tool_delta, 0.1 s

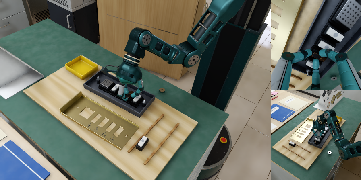R 0 688 669, 0 100 0, 55 0 84, 22, tips 0 -21 152, 16 9 152, -16 9 152. Base. Camera 1591, 3 70 71, 100 -4 0

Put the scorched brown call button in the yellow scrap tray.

R500500503500500500504t500499500i502501501m498501501 B500500500
